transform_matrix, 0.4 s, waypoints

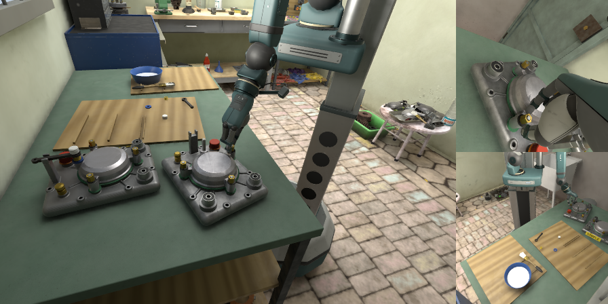R 110 467 880, 9 0 -100, 1 100 0, 8, tips 9 31 123, 18 64 125, 7 45 66. Base. Camera -134 946 1251, 38 -71 -59, -86 -50 6
matrix: -0.996 0.008 0.091 0.110 0.008 1.000 0.002 0.467 -0.091 0.003 -0.996 0.880; gripper: 0.008; thumb: 0.009 0.031 0.123; index: 0.018 0.064 0.125; middle: 0.007 0.045 0.066
base: 0.000 0.000 0.000

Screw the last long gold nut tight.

matrix: -0.996 0.007 0.093 0.110 0.007 1.000 0.002 0.467 -0.093 0.002 -0.996 0.889; gripper: 0.011; thumb: 0.014 0.028 0.124; index: 0.015 0.064 0.126; middle: 0.006 0.044 0.073
